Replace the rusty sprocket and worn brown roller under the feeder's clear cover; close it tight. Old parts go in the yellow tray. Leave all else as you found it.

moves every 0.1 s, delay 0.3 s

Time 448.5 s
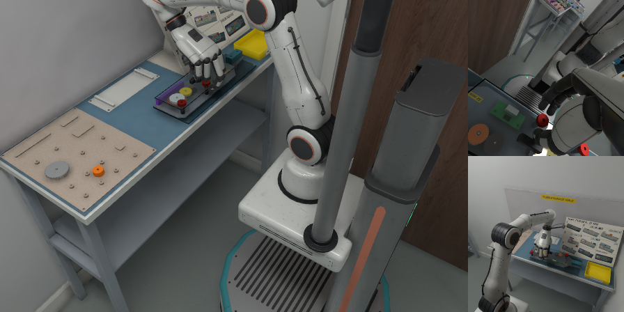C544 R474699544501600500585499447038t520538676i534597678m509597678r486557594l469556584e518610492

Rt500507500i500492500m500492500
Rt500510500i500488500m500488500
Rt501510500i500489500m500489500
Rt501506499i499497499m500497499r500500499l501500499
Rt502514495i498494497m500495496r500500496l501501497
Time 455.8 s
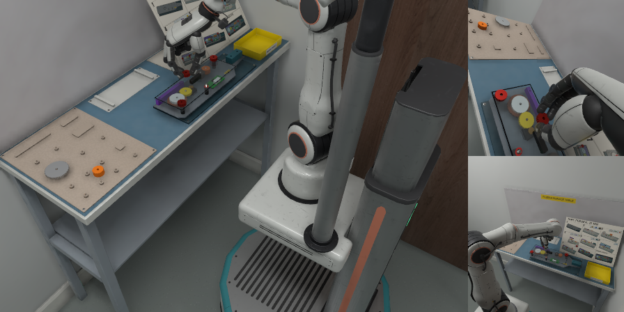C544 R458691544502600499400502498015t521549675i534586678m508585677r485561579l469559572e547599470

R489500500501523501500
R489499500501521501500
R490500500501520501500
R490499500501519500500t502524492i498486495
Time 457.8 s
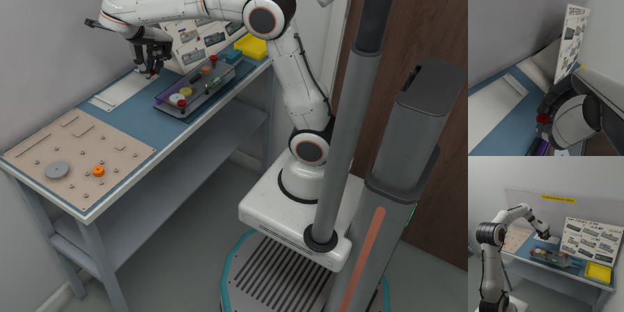C544 R429692546500600500541500591015t520550675i535586678m508585677r485561579l469559572e517607476

R500531500
R501527500
R501520500500500500500
R501514500
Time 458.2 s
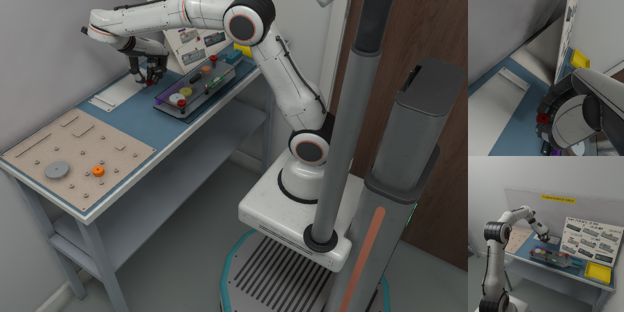C544 R427703546501600500556500583015t520550675i535586678m508585677r485561579l469559572e506613480

R502511500t502519494i497488496m501492497
R502506500t502515495i497490496m501494497
hold
Ri498490497
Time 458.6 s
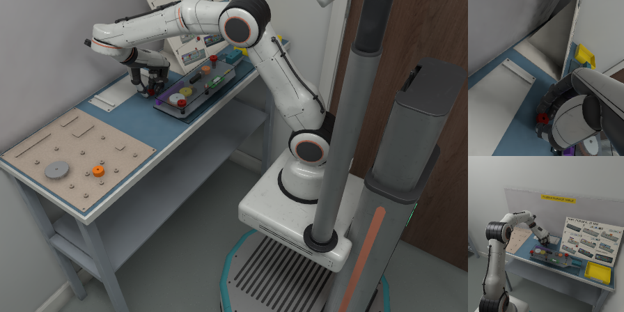C544 R427712546501600500556500583015t520550675i535586678m508585677r485561579l469559572e504615481

hold
Rt502514496i499492498m500494498
Rt501506499i499496499m500498500
Rt500499500i500500499m500501500
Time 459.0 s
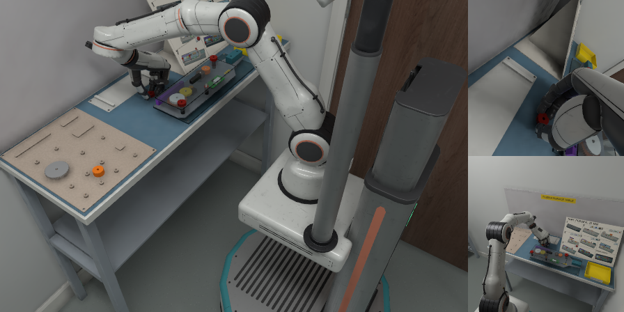C544 R427713546501600500556500583016t520549676i534586677m509586677r485561579l469559572e504615481

Rt500499500i499501500
Rt500498499i500502499m500502499
Rt500498500i500502500m500502500
Rt500495500i500505500m500505500r500500501l500500501
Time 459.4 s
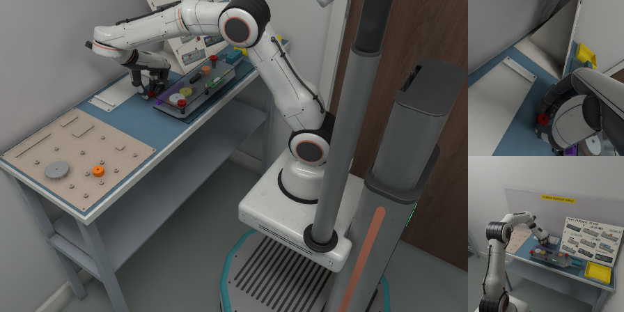C544 R427713546501600500556500583019t520547676i534587677m509587677r485561579l469559572e504615481

Rt501494501i500506501m500506501r500499502l500499502
Rt501494501r500497509l501497507
Rr500498506l502495507
Rl501498507
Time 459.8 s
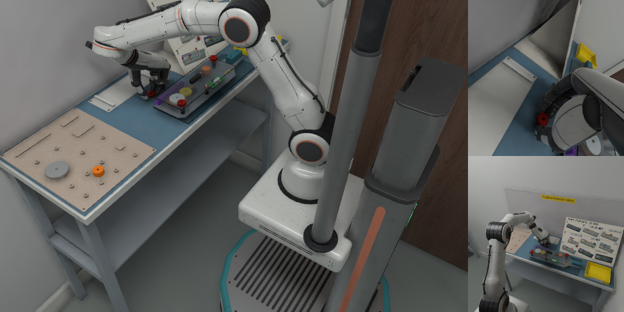C544 R427713546501600500556500583026t520543676i534591677m509591677r485561580l468559572e504615481

R501492500t501498500r501498505l500500504
R501483500t501497500l501501504
R501472500t500499500m500501500r500498504
R501465500r500500503l501500502
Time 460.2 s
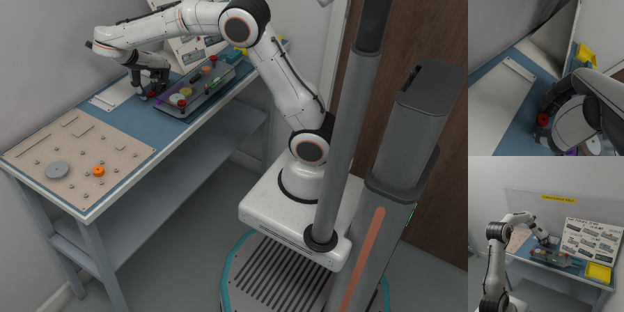C544 R427713546501600500556500583034t521539677i534594678m509594678r486558587l469555580e504615481

R502463499500502500500
R504466497500504500500r500501502
R506477494500508500500l500500501
R509487491500513500500
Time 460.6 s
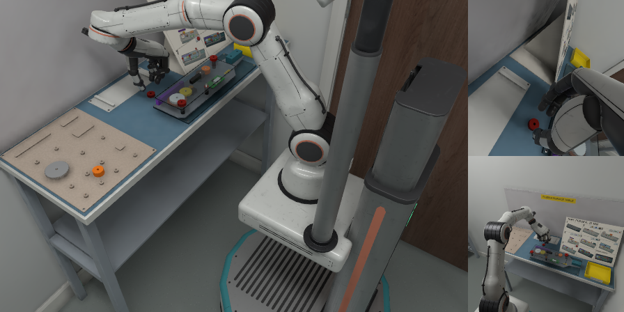C544 R427700546501600500556500583036t521538677i534594678m509595678r486556592l470556584e506613480

R513495488500519499500
R517498485500524499500
R520499482499529500500
R522499479499532500500
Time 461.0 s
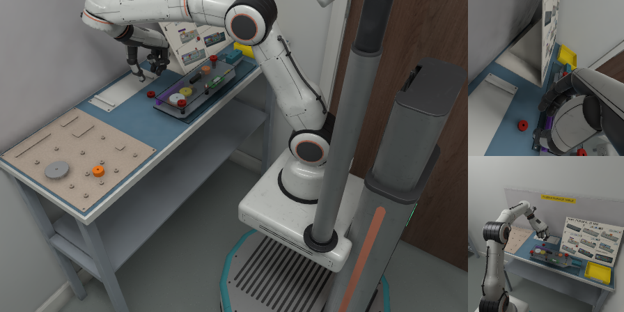C544 R430691543500600500568500573036t521538677i534594678m509595678r486557594l470556585e507612480

R524500478499534499500
R525500477499536499500
R525500477498537499500
R525499477498535499500
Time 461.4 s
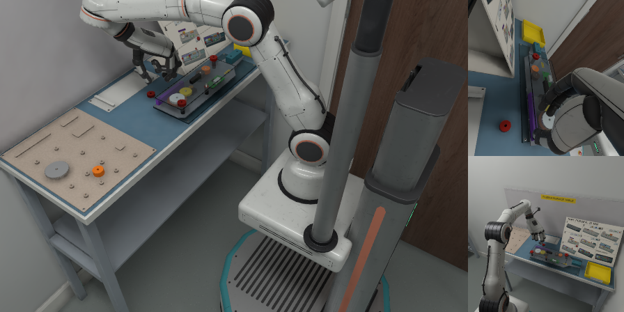C544 R438691535499600501593501537036t521538677i534594678m509595678r486557594l470556585e506613480

R523500479498532499500
R520500481499529499500
R518500484499525499500
R515500487498520499500
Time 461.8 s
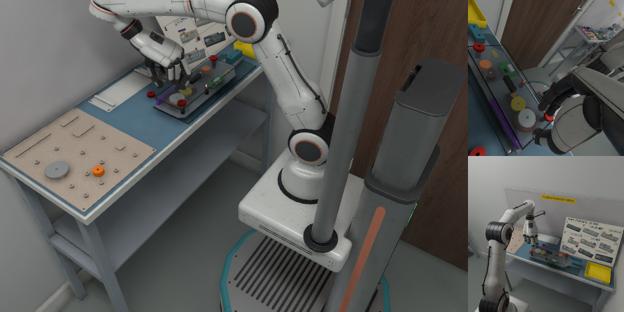C544 R448690525499600501599501485036t521538677i534594678m509595678r486557594l470556585e508612482

R511504490498515500500
R508511494499509500500
R505515497499504500500
R502517499
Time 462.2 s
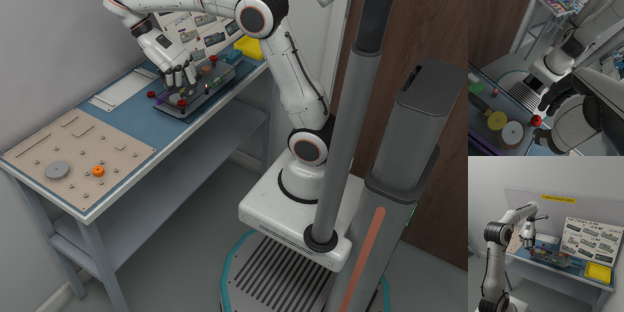C544 R455690519500600500588500452036t521538677i534594678m509595678r486557594l470556585e513610483

R501515500500500500500
R501512500
R501507499
R502502500500500500500
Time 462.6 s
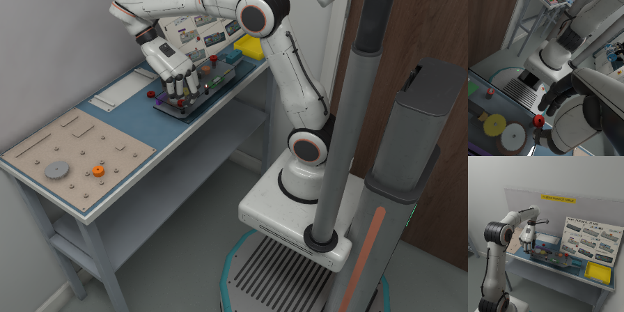C544 R456697518500600499585500447036t521538677i534594678m509595678r486557594l470556585e514610483

hold
R501499500
Rt500502500i500498500m500499500
Rt500507500i500493500m500493500
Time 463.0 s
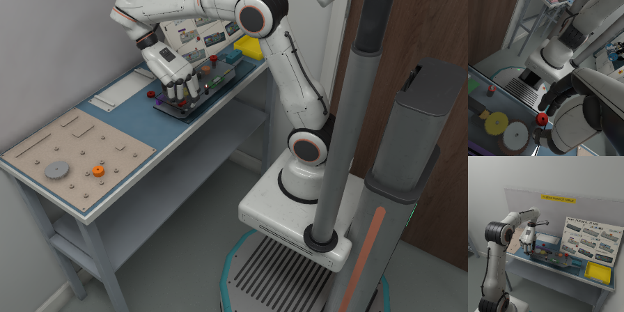C544 R456700518500600500585500447035t521538677i534594678m509595678r486557594l470556585e513610484

Rt500512500i500488500m500488500
Rt500512500i500489500m500488500
Rt500505499i499498499m500499499r500500499l501500499
Rt502514494i498494496m499496496r500501497l501500497
Rt503526489i497488494m499491493r500500496l501500496
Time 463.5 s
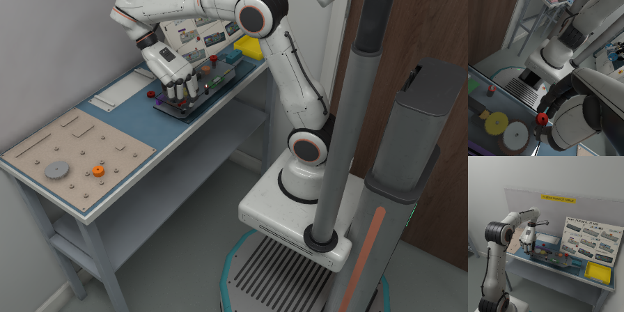C544 R456700518500600500585500447020t521546677i534587679m509587678r486557594l470556585e513610484

Rt503523492i498488496m499491496r500500496
Rt502518494r500500496l501501496
R502498499500492500500m500493498r500500496
R502498499500482500500r499500496l501501497
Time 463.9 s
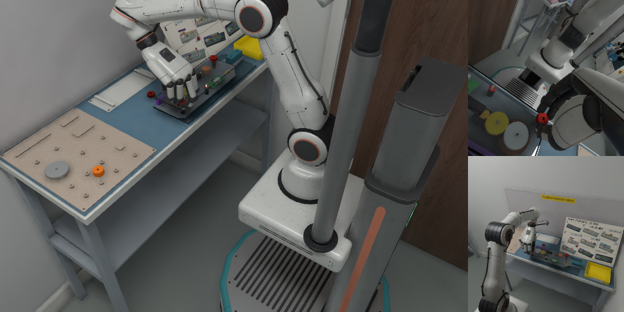C544 R456700518500600500585500447016t521549675i534587677m508585676r486557590l470556582e513610484

R502498500500474500500t502520493i498488496m500493497r499501496l500501497
R501498500500469500500t502524492i498486496m500491497r500501496l500500497
R501498500501463500500t503527490i497485495m500490495r500501496l500501497
R501498500501459500500t503528489i497484495m500489495r500501497l500501497
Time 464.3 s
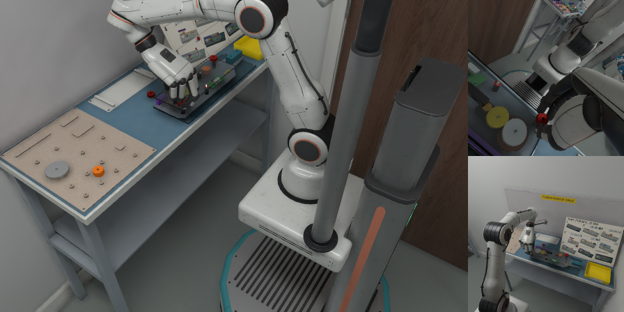C544 R456700518500600499593500463016t521549675i534586678m508585676r486557586l470557578e513610482

R501499500501457500500t504530489i497483494m500487494r499502498
R501498500501456500500m500488495r499502498l500501498
R501498500501460500500
R501499500501465500500r500502499
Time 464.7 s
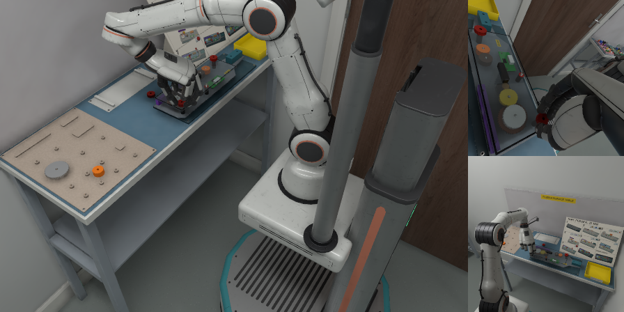C544 R456700517500600499598500520015t521549675i534586678m508585676r486558581l469559574e517607476

R501499500500470501500
R500499501500475501500
R500499501501484500500
hold
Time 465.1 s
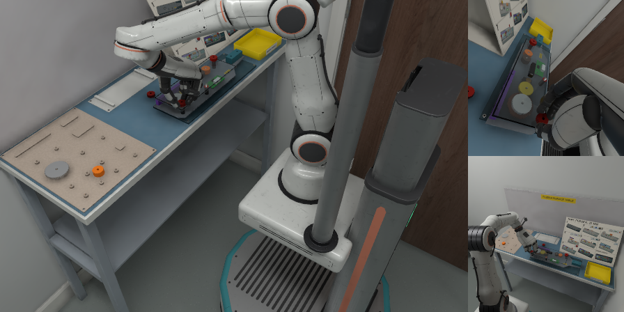C544 R457700517501600500571499571015t521549676i534586678m509585677r486560580l469559572e529602469

hold
R500498501500501501500t504525491i497486496m499489496
Rt501511497i499494498m500495498
R500498502t500499500i500501500m500500499
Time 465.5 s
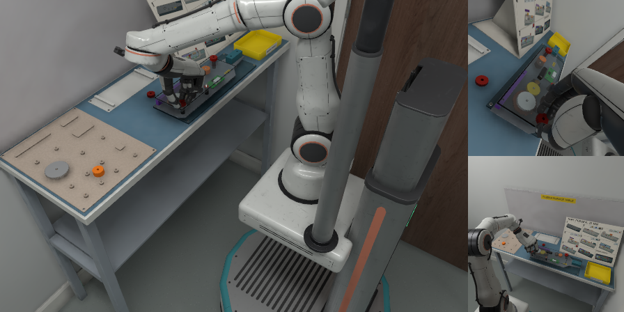C544 R457700517502600500555499583015t521549676i534586678m509585677r486561580l469559572e537600467

R501499503t500499500m500501500
R502499504t500499500i500502500m500502500
R503499504t501500499i500503500m500502500
R504499504t501498499i500505500m500505500r500500501l500500501
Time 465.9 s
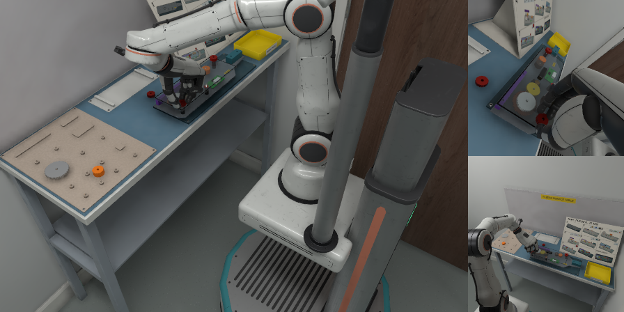C544 R457700517501600500555499583018t520547676i535586678m509586677r486561580l469559572e537600466

R505499505t502493499i500509500m500509500r500498506l500499502
R510499505500506500500t502493500m500508501r500498505l501497507
R515499504500510500500t502494500i499505500m500506501r500498509l501498504
R518499504500512500500t501498500r500499507l501498507
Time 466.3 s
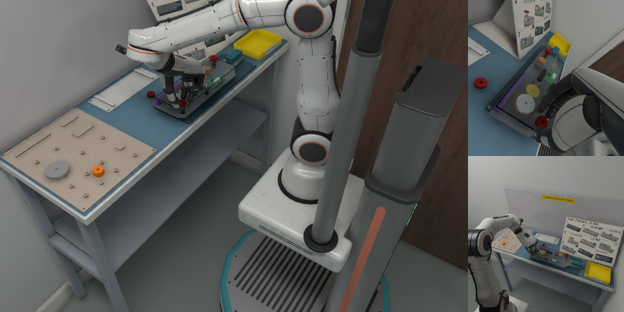C544 R458700519501600500555499584028t520540676i534590678m509589677r486560580l469559573e538600467

R521500506500512500500t501503499r500499507l501499506
R525500510500512500500t501508499r500500503l501499506
R525500515500512499500t503513499r500500503l500500503
R509499523500512499500t506514499
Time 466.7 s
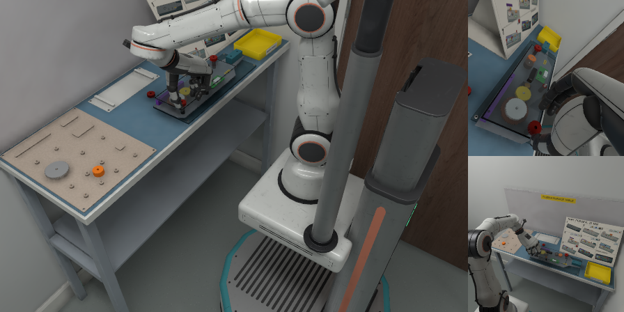C544 R463699520500600500566500575051t521525677i534597678m509597678r486558590l469556580e539600467

R490500523500512499500t502507500
R480501507500512499500t500501500
R480500488500512500500t499498501
R484499480501512500500
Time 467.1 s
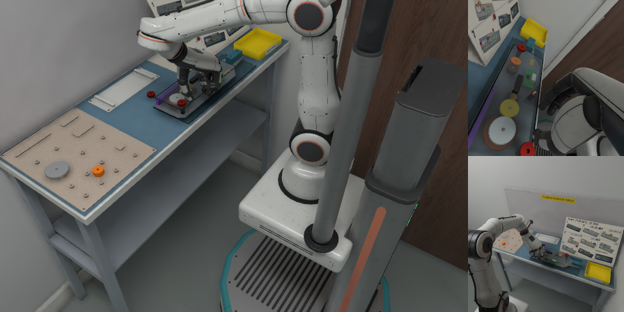C544 R469699528500600500577500563039t523537676i533597678m509597678r486558594l469556584e539600468

R490500480500511500500t497495501
R497500478499511501500t493492501
R507500478499511500500t490491501
R516500483499511500500t488497500
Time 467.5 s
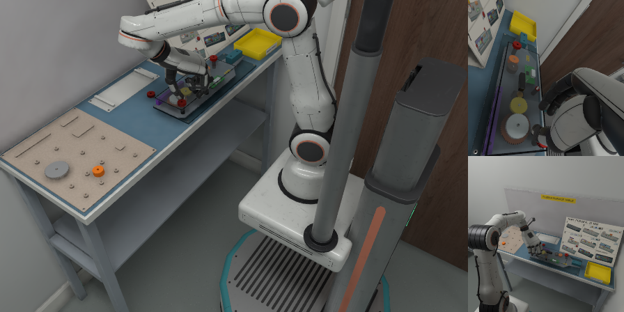C544 R461699524501600501588499548033t528542676i533597678m509597678r486558594l469556584e528603472

R522500491499511500500t490504499
R528500497499511500500t495507499
R529500502499511500500t500508499
R518499515499511500500t504505499
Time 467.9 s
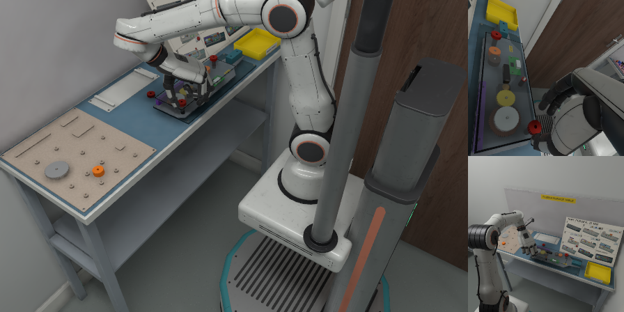C544 R464699517501600501595499532048t518528677i533597678m509597678r486558594l469556584e527603471

R502499525499511500500t505502500
R486500517500512499500t505500500
R477501501500512499500
R477500491500511500500
